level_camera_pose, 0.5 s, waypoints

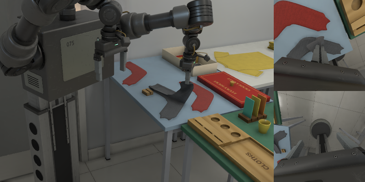R -79 442 1071, 0 100 0, -64 0 -77, 110. L 275 675 1535, 0 100 1, -35 1 -94, 3. Base. Camera 822, 1 43 90, 100 -3 0
R480611518500600500436500423110 L569669634500600501465501406003 B500500500

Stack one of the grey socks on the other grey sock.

R480610518 L550689613503600506466506406002
